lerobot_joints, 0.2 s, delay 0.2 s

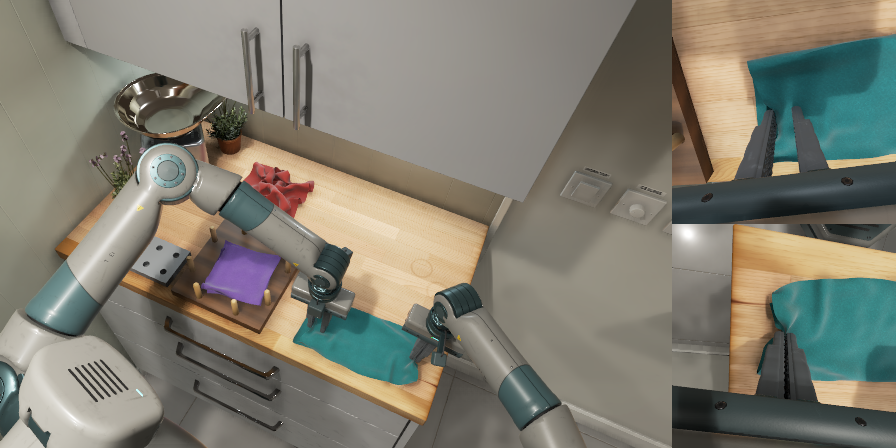R joints 108 63 -109 115 -80 80 -130, 530 -347 30, 1 11 -99, 1 99 11, 2. L joints 114 -4 -116 96 -66 65 91, 507 -111 14, 0 5 -100, 4 -100 -5, 21. Torso joints 652. Base. Camera 17 -306 1092, 57 20 -79, 41 -91 6
{"right_j1.pos": 108.4, "right_j2.pos": 63.2, "right_j3.pos": -108.5, "right_j4.pos": 114.7, "right_j5.pos": -79.9, "right_j6.pos": 79.8, "right_j7.pos": -130.3, "right_grip.pos": 2, "left_j1.pos": 114.3, "left_j2.pos": -3.7, "left_j3.pos": -116.0, "left_j4.pos": 96.2, "left_j5.pos": -66.0, "left_j6.pos": 64.9, "left_j7.pos": 90.6, "left_grip.pos": 16, "t1.pos": 652.1, "forward.pos": 0.0, "left.pos": 0.0, "turn_left.pos": 0.0}

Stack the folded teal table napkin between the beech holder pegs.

{"right_j1.pos": 108.4, "right_j2.pos": 63.3, "right_j3.pos": -108.5, "right_j4.pos": 114.7, "right_j5.pos": -79.9, "right_j6.pos": 79.8, "right_j7.pos": -130.3, "right_grip.pos": 3, "left_j1.pos": 114.2, "left_j2.pos": -3.6, "left_j3.pos": -116.0, "left_j4.pos": 96.5, "left_j5.pos": -66.4, "left_j6.pos": 64.1, "left_j7.pos": 90.9, "left_grip.pos": 16, "t1.pos": 651.9, "forward.pos": 0.0, "left.pos": 0.1, "turn_left.pos": 0.0}
